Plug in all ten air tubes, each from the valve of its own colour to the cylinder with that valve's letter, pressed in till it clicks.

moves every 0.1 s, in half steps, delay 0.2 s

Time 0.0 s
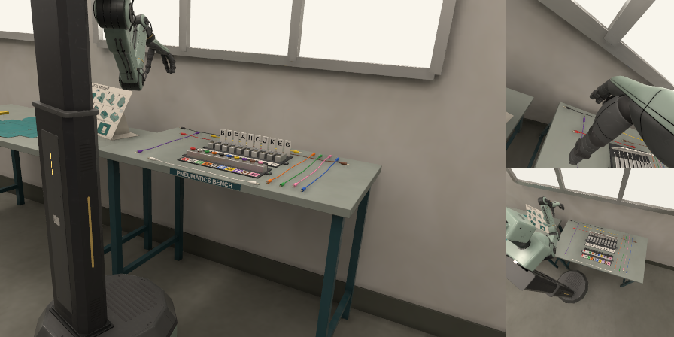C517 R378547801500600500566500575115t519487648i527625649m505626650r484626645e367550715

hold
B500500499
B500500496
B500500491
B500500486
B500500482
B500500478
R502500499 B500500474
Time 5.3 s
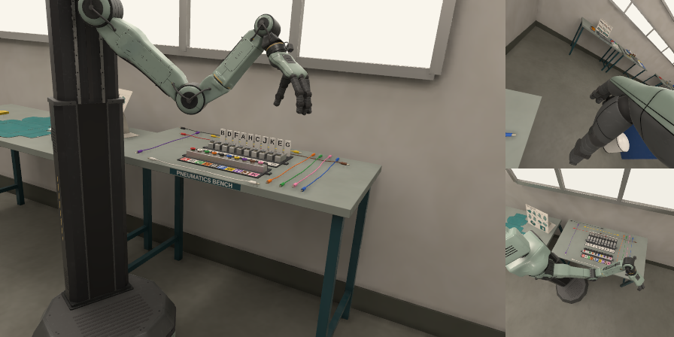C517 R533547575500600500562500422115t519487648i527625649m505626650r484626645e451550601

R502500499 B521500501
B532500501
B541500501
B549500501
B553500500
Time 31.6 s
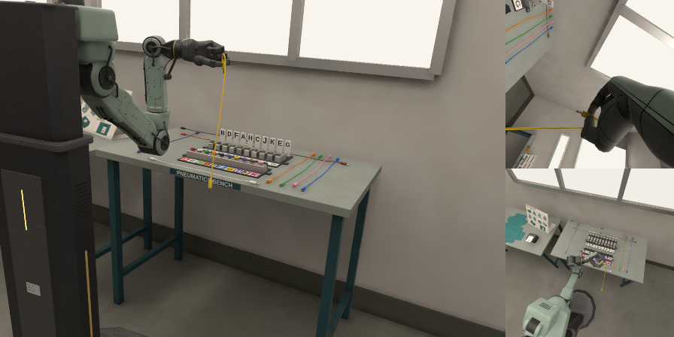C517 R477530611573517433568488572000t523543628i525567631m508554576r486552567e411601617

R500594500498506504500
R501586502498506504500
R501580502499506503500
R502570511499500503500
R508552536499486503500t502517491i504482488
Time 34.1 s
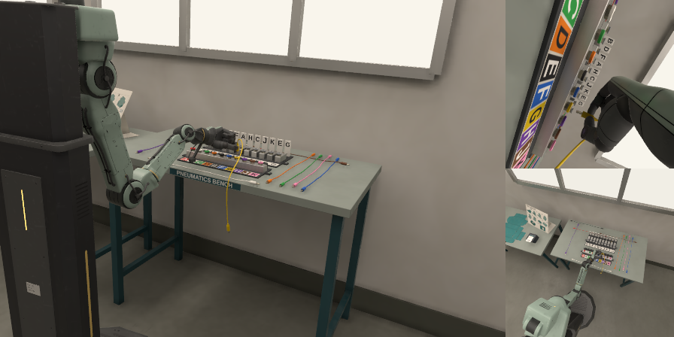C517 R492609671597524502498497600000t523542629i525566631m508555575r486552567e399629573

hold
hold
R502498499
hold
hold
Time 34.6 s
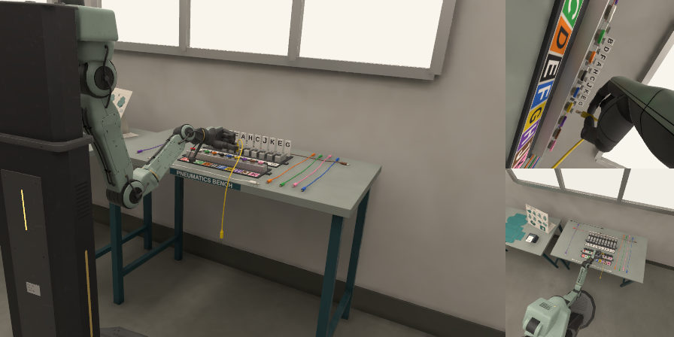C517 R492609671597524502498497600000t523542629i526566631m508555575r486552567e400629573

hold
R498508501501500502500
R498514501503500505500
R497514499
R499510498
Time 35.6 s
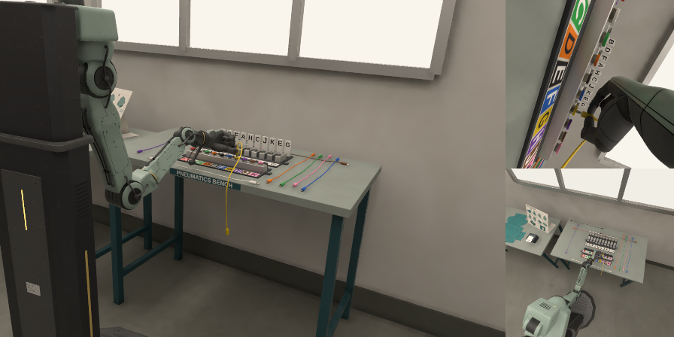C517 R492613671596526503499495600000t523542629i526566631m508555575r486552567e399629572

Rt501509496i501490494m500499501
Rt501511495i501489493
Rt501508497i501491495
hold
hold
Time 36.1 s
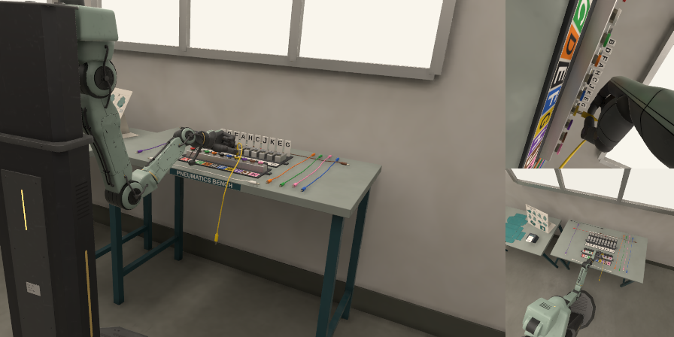C517 R492613671596526503499495600000t523542629i525566631m508554576r486552567e399629572

hold
R500504500t501510496i502490494
R500508500t502513494i503487492
R500512500
R500514500t503516492i504484490
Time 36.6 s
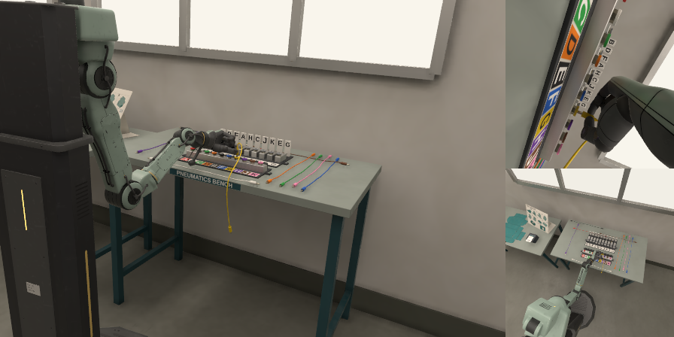C517 R492614671597526503499495600000t522542629i525566631m508554576r486552567e399630571

R500516500t503518490i504482487
R502518499t504521488i505479485
Rt504524486i505477483
Rt505526485i506475481
Rt505527484i506474480
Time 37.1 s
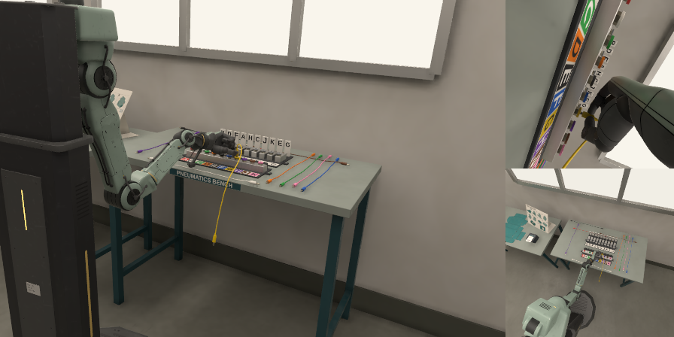C517 R492615671597526503498495600000t522543628i525566631m508554576r486552567e398630571

hold
hold
R501512502
hold
hold
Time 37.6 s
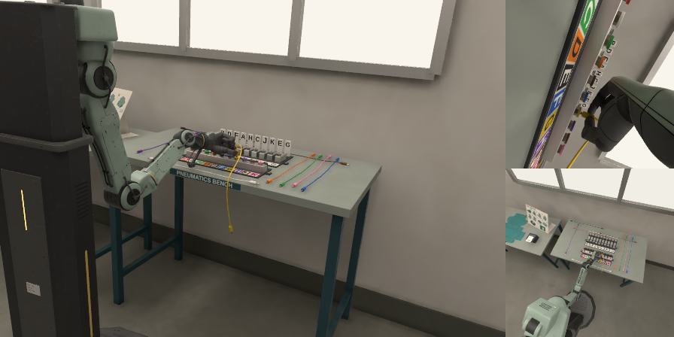C517 R492615671597526503498495600000t522543629i525567631m508554576r486552567e398630571

R503506501t505525485i506475481
R503502501t504520489i505480486
R503500501t501508496i501491495
Rt500499500i501500500
R500500500i500501500
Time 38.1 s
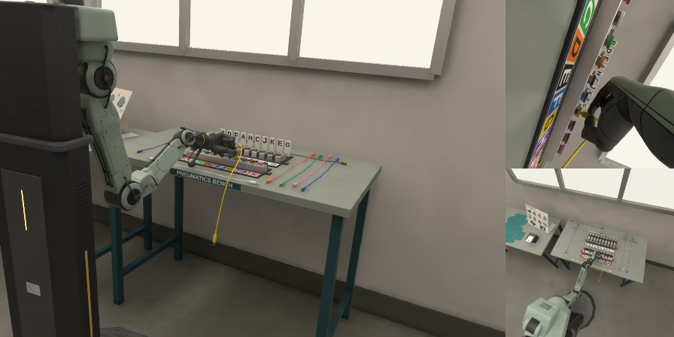C517 R492615671596526503499495600000t522543629i524567632m508554576r486552567e399630571

Rt500499500i500501500
Rt500499500i500501500
Rt500497500i500503500
Rt500493500i499508499m500499503r500499503
Rt500495500m500499508r500497507
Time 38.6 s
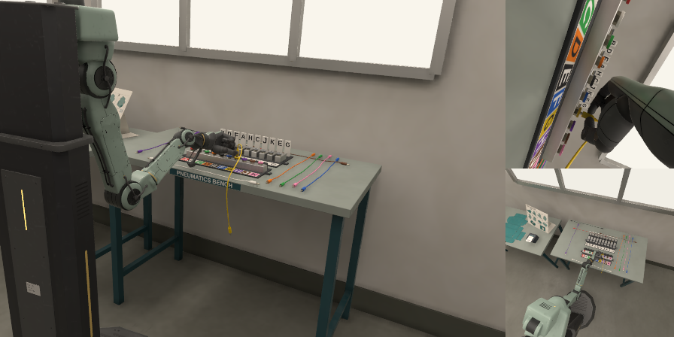C517 R492615671596526503499495600003t522540629i525570632m508554576r486552567e399630571

Rt500498500i499504499m500498509r500497508
Rt501502500m500499508r500498508
R504492499506502505500i500499500m500500506r500499506
R506484498515506512500m500500503
R506482498520508515500t500501500m500501502r500500502
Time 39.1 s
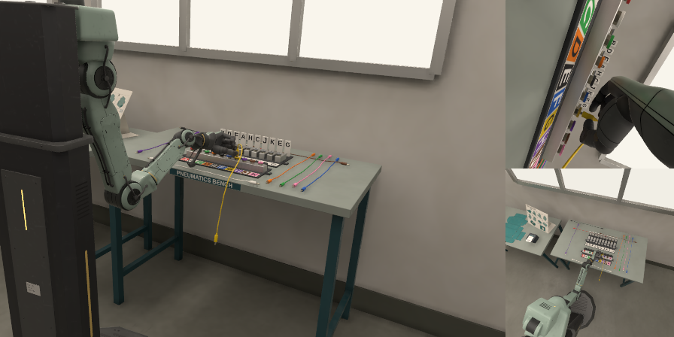C517 R493614671596528502499494600007t522537629i524576631m508552587r487548578e399630571

R506482498519506514500
R503488498511504509500m500501501
Rm500500501
hold
Ri500498500
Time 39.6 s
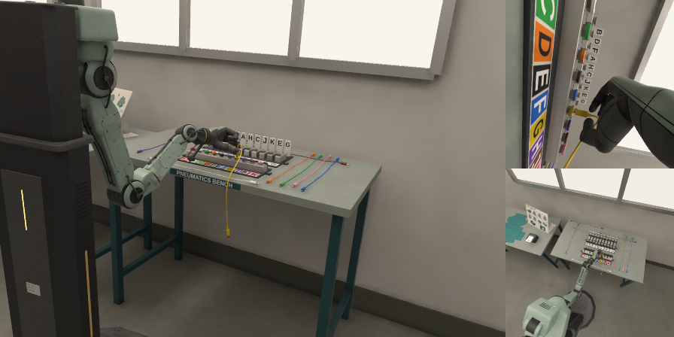C517 R494611671593537502505481598006t523538629i524575631m508552589r486548579e400629573

Rt500504500i501495500
Ri501495500
Rt500504500i501495500
Rt500503500i501495500
Ri500495500
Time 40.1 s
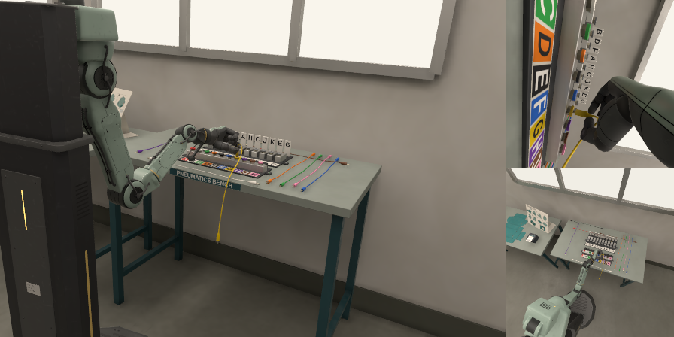C517 R494611671593537502505481598000t523542629i525570631m508552590r486548579e400629573

Rt499500500i500495500
Rt500502498i500497498
Rt501511494i502489493m500500497r500500497
Rt503518490i504483489m500499496r500500496
Rt503519490i504483489
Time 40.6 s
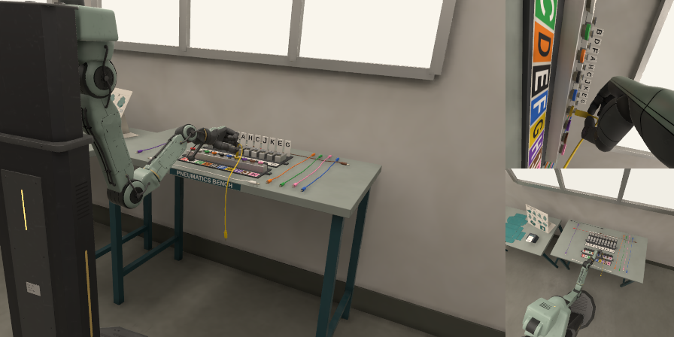C517 R494611671593537502505481598000t522543628i525565630m508552589r486549579e400629573

R500504500t503515493i503487493m500500496r500500497
R500508500t502510495i502491495m500500496r500500497
R499512498t502511495i502490495m500500496r500500497
R501516497t503514493i503488493m500500496r500501497
R502520499t503516491i502485491m500500496r500501497
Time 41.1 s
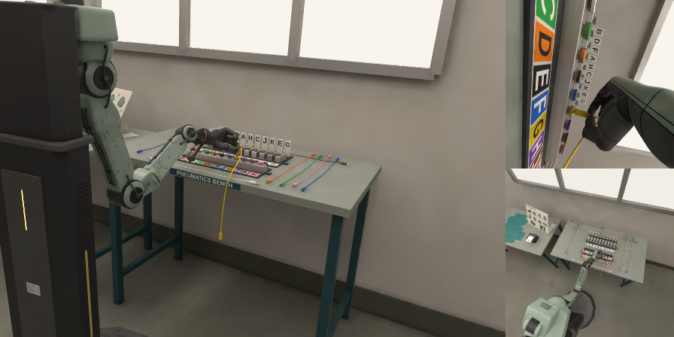C517 R494611671593537502505481598000t521545628i525564630m508552582r487549573e400629573

R502524499t504518490i504483490m500500496r500501497
R501526497498500501500t505520489i504481488m500501497r500501497
R501530497t505522487i504479486
R502532496m500502499r500501498
R502534496m500501499r500502499
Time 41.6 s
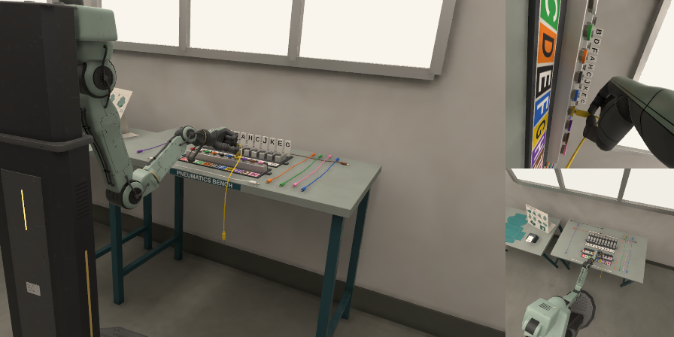C517 R493612671593536503505479598000t520546628i525564630m508553577r486550569e400629572

R502532496m500501499r500501499
R502536496
hold
R502536496
hold
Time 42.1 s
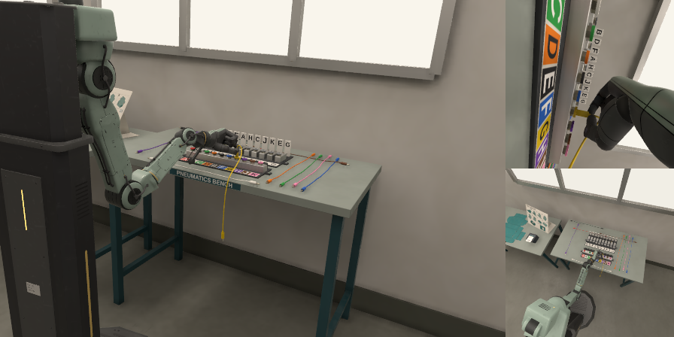C517 R493613671593536503505479598000t519547628i525565630m508554576r486552567e399629572

hold
R502518496
R502504496
R502502496t505513492i503485491m500499503r500499503
R501502494t503500498i500500497m500498508r500499506
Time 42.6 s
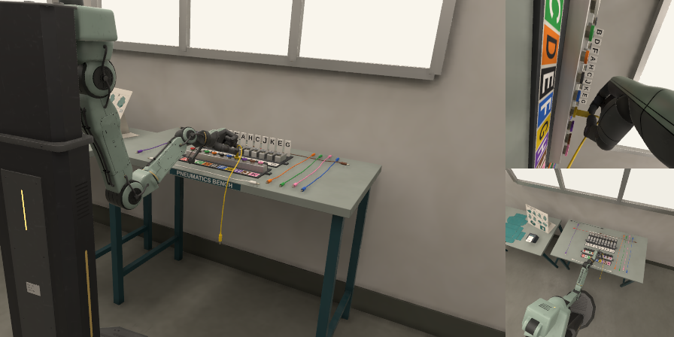C517 R493613671593537502505480598000t520547628i525565630m508554576r486552567e400629572

Rt502490500i498510500m500499508r500497511
Rt502489501i498512501m500500507
Rt501488502i498511501m500501505r500499506
Rt500496501i499504501m500500503
Rm500500504r500500501
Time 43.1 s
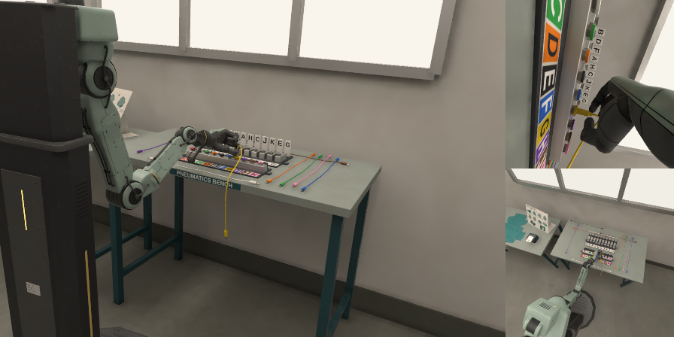C517 R494613670593537502505481598011t522535629i523578631m508553587r487548579e400629572

Rt500500499i500500499
R493496500t500499500i500500499
R483492500
R476482500
R471474500
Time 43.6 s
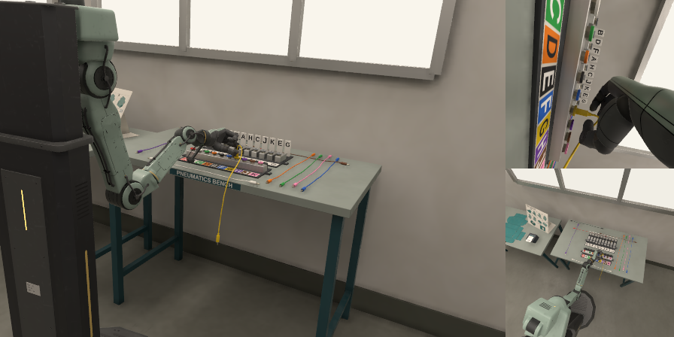C517 R491612670593537502505481598012t522535629i523578630m508553590r487548580e399629571

R464470500
R458466499
R456466499
R458470499
R476482500
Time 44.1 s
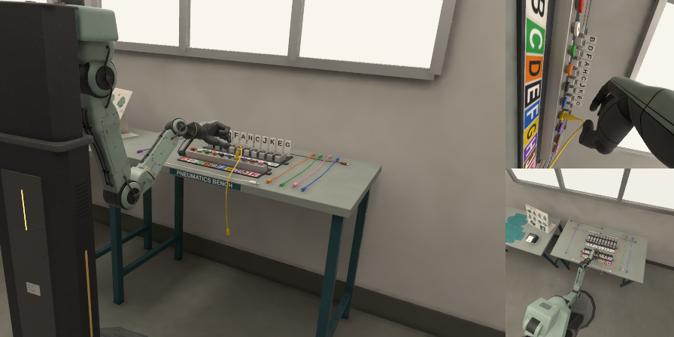C517 R481604670593537502505481598012t522534629i523578630m508553590r487548580e397630572

hold
R502500499
hold
hold
hold
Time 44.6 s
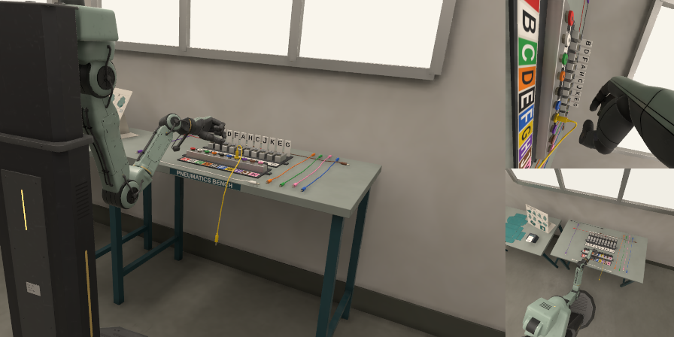C517 R478602670593537502505481598012t522534629i523578630m508553590r487548580e396630573

hold
hold
hold
hold
hold
